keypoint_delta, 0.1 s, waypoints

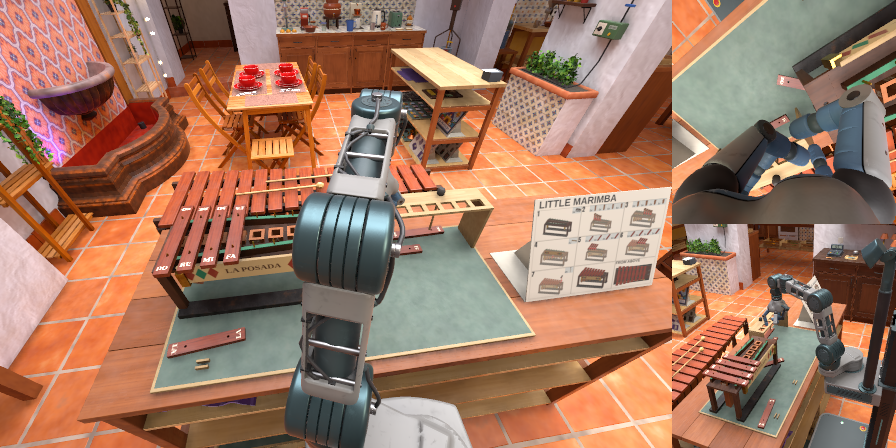R 75 445 482, 0 100 0, -37 0 93, 18, tips 0 28 120, 21 0 125, 0 66 157, -21 0 125. Base. Head -8 43. Camera 722, 0 68 73, 100 0 0

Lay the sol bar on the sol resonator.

R593541494496500493503500509t500500500i500500500m500507502r500500500 B500500500 E498499
